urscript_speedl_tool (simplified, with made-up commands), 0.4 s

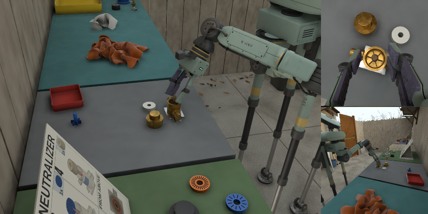R 61 555 923, -48 84 -27, -49 0 87, 48. Base. Camera 1484, 1 55 83, 100 -2 0

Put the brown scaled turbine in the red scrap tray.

speedl(in_tool([0.000, 0.000, 0.000, 0.00, 0.00, 0.00]), a=5)
rq_move(234)
set_base([0.000, 0.000, 0.000])
